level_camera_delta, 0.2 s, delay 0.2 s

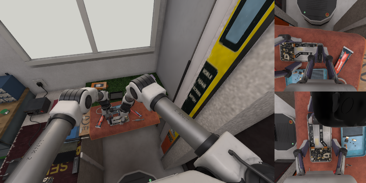R -132 792 425, -31 95 -9, -28 0 96, 71. L -204 772 394, 11 93 -35, -96 1 -28, 15. Camera 807, 0 74 67, 100 0 0

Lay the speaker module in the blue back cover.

R500504499500500500490 L500493500500500500497
